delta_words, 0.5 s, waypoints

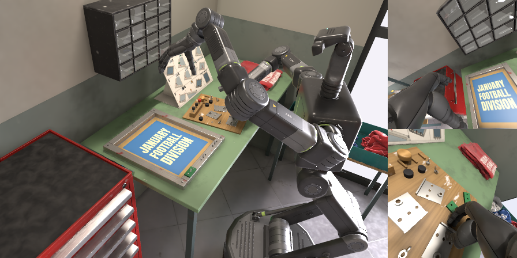R 276 950 1352, -7 98 -19, 34 20 92, 17, tips 15 31 124, 23 62 125, 6 63 125, -10 41 66, -21 39 59. L -34 499 994, 0 100 0, 98 0 -19, 96, tips 15 12 123, 21 -106 124, 4 -106 125, -13 -107 122, -28 -104 102. Base. Camera 975, 3 61 79, 100 -5 0

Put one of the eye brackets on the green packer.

R down 3 near 1 tipaway 0 close 8t500504500i500496500m500496500r500500500l500500500 L left 1 away 1 tipaway 0 B500500500
